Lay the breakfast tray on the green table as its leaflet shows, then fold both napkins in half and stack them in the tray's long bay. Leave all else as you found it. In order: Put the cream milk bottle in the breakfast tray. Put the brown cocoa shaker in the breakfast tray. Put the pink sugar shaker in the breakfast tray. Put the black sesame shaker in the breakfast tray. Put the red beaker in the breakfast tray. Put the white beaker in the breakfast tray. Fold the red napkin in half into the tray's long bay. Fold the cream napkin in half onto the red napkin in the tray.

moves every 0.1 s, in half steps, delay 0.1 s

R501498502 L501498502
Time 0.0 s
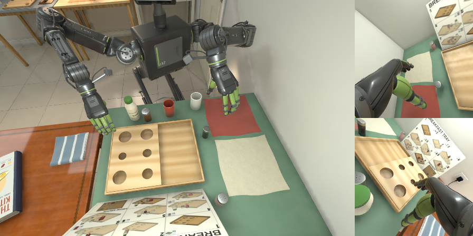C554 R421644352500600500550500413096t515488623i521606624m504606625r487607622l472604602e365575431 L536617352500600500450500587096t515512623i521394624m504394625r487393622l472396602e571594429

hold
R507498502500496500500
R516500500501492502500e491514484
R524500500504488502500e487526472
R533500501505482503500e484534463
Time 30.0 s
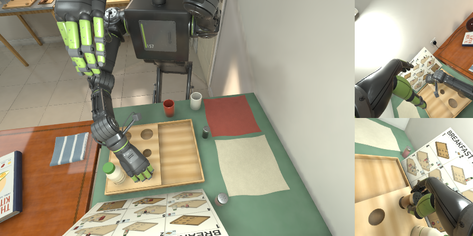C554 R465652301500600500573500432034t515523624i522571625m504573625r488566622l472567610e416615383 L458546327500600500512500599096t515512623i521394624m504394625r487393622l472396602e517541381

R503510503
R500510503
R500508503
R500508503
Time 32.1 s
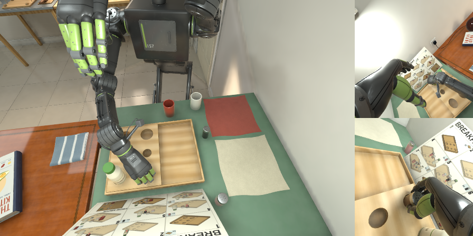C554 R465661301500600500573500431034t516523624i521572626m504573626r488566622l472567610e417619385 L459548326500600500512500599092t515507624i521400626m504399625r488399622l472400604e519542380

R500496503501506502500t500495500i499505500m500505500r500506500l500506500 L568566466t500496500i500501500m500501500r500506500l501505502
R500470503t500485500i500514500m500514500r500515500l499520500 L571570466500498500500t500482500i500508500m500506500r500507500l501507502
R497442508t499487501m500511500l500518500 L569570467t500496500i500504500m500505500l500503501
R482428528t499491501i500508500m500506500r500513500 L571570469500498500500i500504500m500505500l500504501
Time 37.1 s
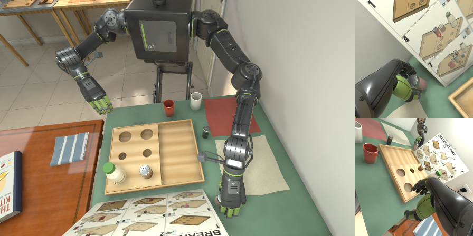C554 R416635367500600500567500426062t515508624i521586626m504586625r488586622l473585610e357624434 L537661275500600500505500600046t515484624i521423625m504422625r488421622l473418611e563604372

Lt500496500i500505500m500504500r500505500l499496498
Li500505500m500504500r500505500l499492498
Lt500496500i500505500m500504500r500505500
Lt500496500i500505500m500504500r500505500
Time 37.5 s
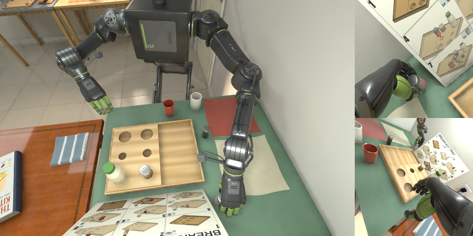C554 R416635367500600500567500426062t515508624i521586626m504586625r488586622l473585610e357624434 L537661275500600500505500600037t515480624i521428625m504426625r488427622l473415610e563604372

Lt500496500i500505500m500504500r500505500l500497499
Lt500501500i500500499m500504501r500505500
Lm500504501r500505500
Lm500505500r500505500
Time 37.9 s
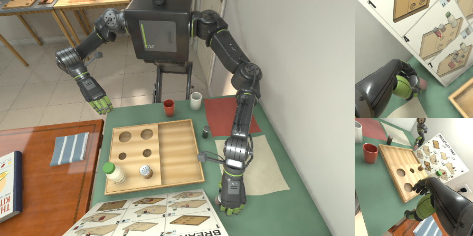C554 R416635367500600500567500426062t515508624i521586626m504586625r488586622l473585610e357624434 L537661275500600500505500600034t515479625i521430625m504431625r488433622l472410609e563604372

Lt501494499i500503500m500501499r500502500
Lt501485497i500507499m500501498
Lt501486497m500501499
Lt501486497i500507499m500504499
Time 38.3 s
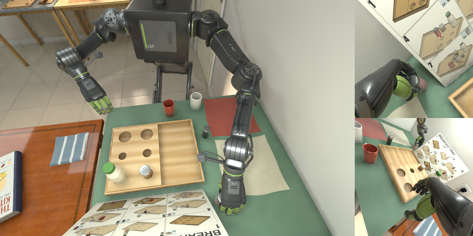C554 R416635367500600500567500426062t515508624i521586626m504586625r488586622l473585610e357624434 L537661275500600500505500600031t515477624i521430625m504431625r488436622l472410609e563604372

Lt501485497i499509498m500505499
Lt501484496i499510498m500506498
Li499511497
Lm500507498
hold
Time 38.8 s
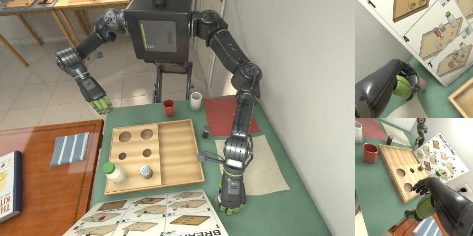C554 R416635367500600500567500426062t515508624i521586626m504586625r488586622l473585610e357624434 L537661275500600500505500600030t515476624i521430625m504431625r488436622l472410609e563604372

hold
L499470508500494500500
L493442516500488500500
L477430538500484500500t501482496i500511498m501506498
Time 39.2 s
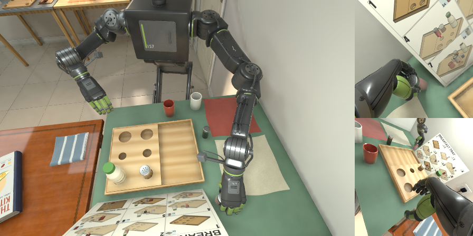C554 R417635367500600500567500426062t515508624i521586626m504586625r488586622l473585610e357624434 L537659276500600500503500600030t515476624i521431625m503431625r488436622l472410609e564603372

L458436559500482500500t502480495i499513497m501507498l500501500
L441448569500480500500t502477494i499514497
L429464571503480500500t502476493i499515496m501508497e500482497
L421474568503480500500e482486489
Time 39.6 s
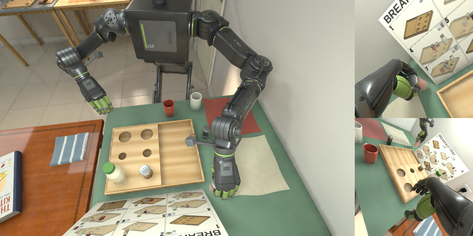C554 R417635367500600500567500426062t515508624i521586626m504586625r488586622l473585610e357624434 L529646286500600499490501599030t515476624i521431625m504431625r488436622l473413610e571598374

L415478564502480499500t502477493e470492483
L412484560500480500500e458494478
L410488558501480502500e447494475
R501496502500500500500 L408490555503480500500
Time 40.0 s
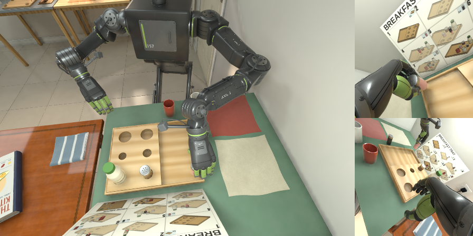C554 R416635367500600500567500426062t515508624i521586626m504586625r488586622l473585610e357624434 L511642300500600499475501597029t515475624i521431626m504431625r488436622l473415610e566595372

R501498502 L406494554502480499500
L407496551500480500500
L405502549501480502500
L406506546503480500500e403504485
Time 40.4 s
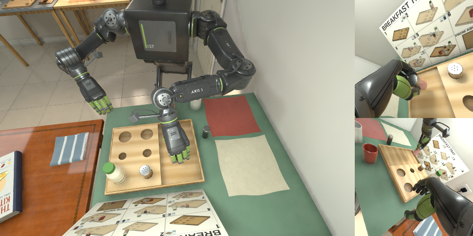C554 R416635367500600500567500426062t515508624i521586626m504586625r488586622l473585610e357624433 L491641311500600499460501592029t515475624i521431626m504431625r488436622l473415610e551596366

L407510545502480499500e401506492
L412516541500482500500e401510498
L421526536500482500500
L445532525500486500500
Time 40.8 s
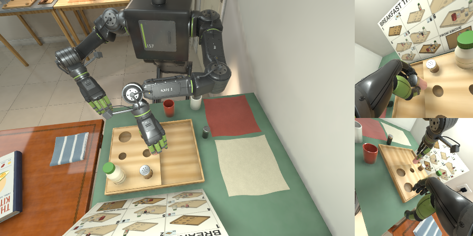C554 R416635367500600500567500426062t515508624i521586626m504586625r488586622l473585610e357624433 L470644320500600500447500585029t515475624i521431626m504431625r488436622l473415610e530598364

L472534513500490500500
L491522505500494500500
hold
L501498502
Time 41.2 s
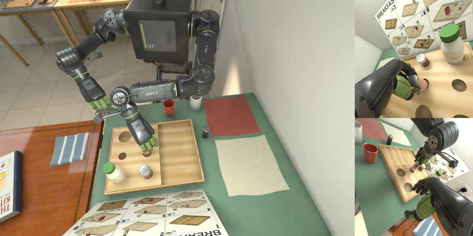C554 R416635367500600500567500426062t515508624i521586626m504586625r488586622l473585610e357624433 L462650324501600500440500580029t515475624i521431626m504431625r488436622l473414610e520602366

hold
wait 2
L504498502
hold
hold
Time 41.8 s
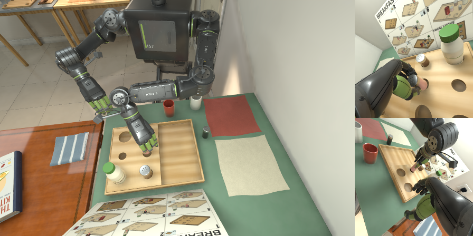C554 R416635367500600500567500426062t515508624i521586626m504586625r488586622l473585610e357624433 L462650324501600500440500580029t515475624i521431626m504431625r488436622l473414610e520602366

hold
L503498500
L503502497
L505506493
L503506495
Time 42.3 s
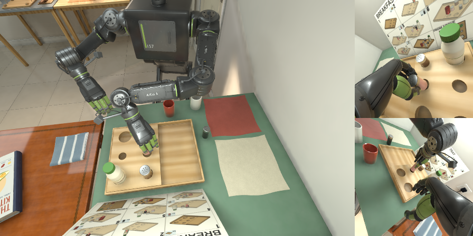C554 R416635367500600500567500426062t515508624i521586626m504586625r488586622l473585610e357624433 L462651323501600500440500580029t515475624i521431626m504431625r488436622l473414610e520602366

L503506497
L501508502
L503510503
L501508502
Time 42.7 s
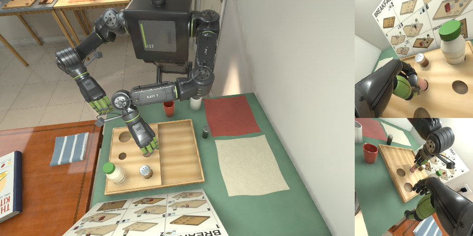C554 R416635367500600500567500426062t515508624i521586626m504586625r488586622l473585610e357624433 L462654322501600500440500580029t515475624i521431626m504431625r488436622l473414610e520603366

L501508502
L501508502
L503508503
L503508503i499516495
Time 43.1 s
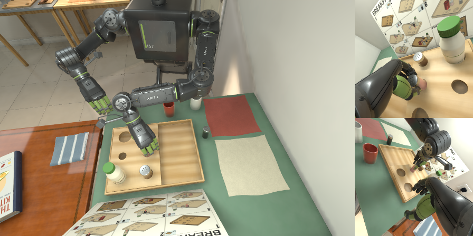C554 R416635367500600500567500426062t515508624i521586626m504586625r488586622l473585610e357624433 L462656322501600500440500580029t515475624i521431626m504431625r488436622l473414610e520604366

L503510503
L503510500
L503508500
L501508502
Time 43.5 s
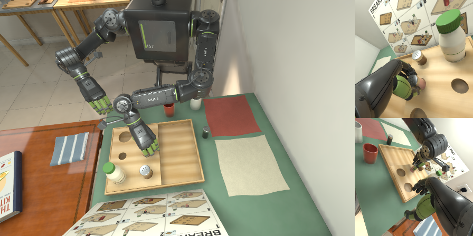C554 R416635367500600500567500426062t515508624i521586626m504586625r488586622l473585610e357624433 L462659322501600500440500580029t515476624i521431625m504431625r488436622l473413610e520606367

L501506502
L501504502
L501498502
hold
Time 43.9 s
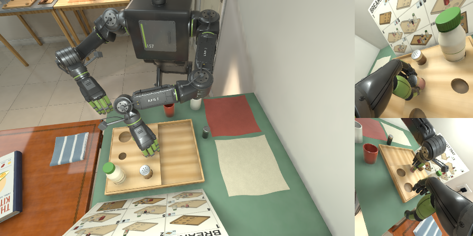C554 R416635367500600500567500426062t515508624i521586626m504586625r488586622l473585610e357624433 L462659322501600500440501580029t514476624i521431625m504431625r488436622l473413610e519606367

hold
hold
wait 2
L501498502500502500500t502488498i499508498m500504499l500499500
L501498502500504500500t501500500i500501500m500501500l500501500
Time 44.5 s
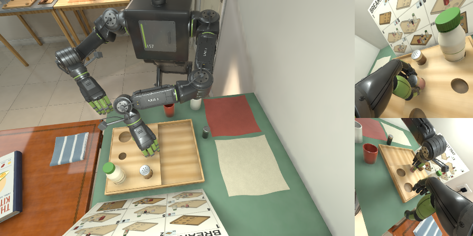C554 R416635367500600500567500426062t515508624i521586626m504586625r488586622l473585610e357624433 L462659322501600500440500580029t514476624i521431625m504431625r488436622l473413610e519606367

L501498502500506503500t500502500i500498500m500498500r500498500l500498499
L503494500500506503500t500504500i500496500m500496500r500495500l500496499
L504472502t500509500i500489500m500488500r500489500l500491497
L508446503500500500500t500513500i500486500m500486500r500483500l500491497
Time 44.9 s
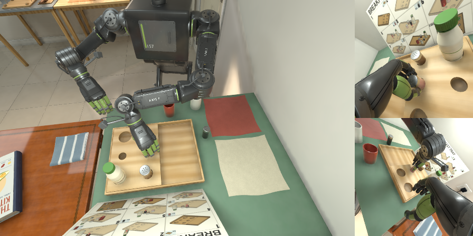C554 R416635367500600500567500426062t515508624i521586626m504586625r488586622l473585610e357624433 L462659322500600500443500582035t515479624i521429625m504429625r488434622l473411609e521606367

L534438513t500509500i500490500m500490500r500485500
L564444522500498500500i500496500l500499500e565454487
L583456526l500503501e582434488
L590468531l500506502e588426496
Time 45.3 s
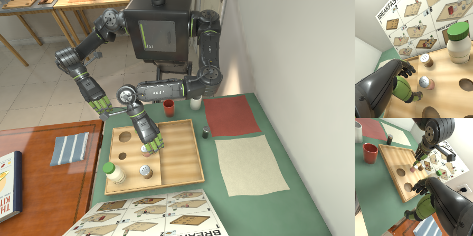C554 R416635367500600500567500426062t515508624i521586626m504586625r488586622l473585610e357624433 L469647324500600500442500582058t515490624i521416625m504416625r488417622l473404606e529600365

Re502500499 L592476534502498499500l500508502e588432504
L595480534l500507502e587456513
L595486534503498500500e591480520
L595490534l500502500e591488527
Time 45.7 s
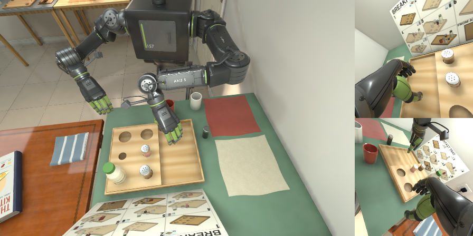C554 R416635367500600500567500426062t515508624i521586626m504586625r488586622l473585610e357624433 L488642331500600499442501581058t514490624i521416625m504416625r488416622l473412609e548587365

L595494534
L595498534500498500500
L595502534
L592512534502498499500
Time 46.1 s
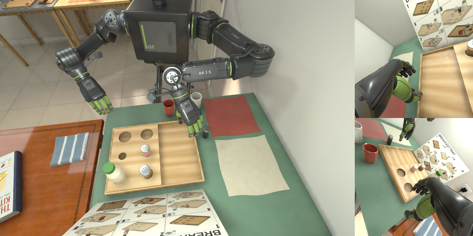C554 R416635367500600500567500426062t515508624i521586626m504586625r488586622l473585610e357625433 L508641339499600499441500581058t514490624i521416625m504416625r488416622l473414609e569585373

L584520534502498499500e573506551
L573528530e564506550
L552534521
L530536514
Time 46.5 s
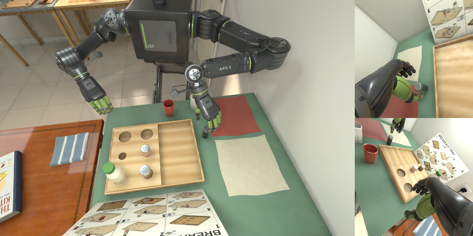C554 R417635367500600500567500426062t515508624i521586626m504586625r488586622l473585610e357624433 L527645345499600500440500580058t514490624i521416625m504416625r488416622l473414609e585587384

L514520507500498500500
hold
hold
L500498503
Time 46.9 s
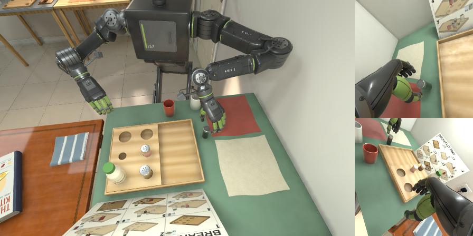C554 R417635367500600500567500426062t515508624i521586626m504586625r488586622l473585610e357624433 L531650347499600500439500580058t514490624i521416625m504416625r488416622l473414609e589589387

L498500501t501496500i500504500m500504500r500504500l500504500
L496514501t501493500m500502500
L494528502499500498500t500496500m500504500
L496536501t500492499i499504499
L497540503t500501500i500501500
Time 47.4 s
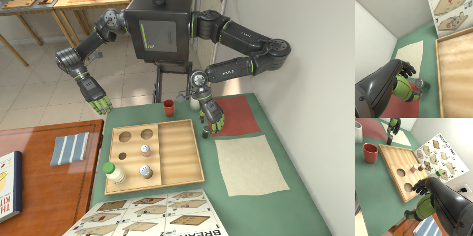C554 R417635367500600500567500426062t515508624i521586626m504586625r488586622l473585610e357624433 L530653347500600500439500579050t515485624i521420625m504419625r488420622l473418609e588591386

L500532503500500500500
L501522502
L501510502
hold
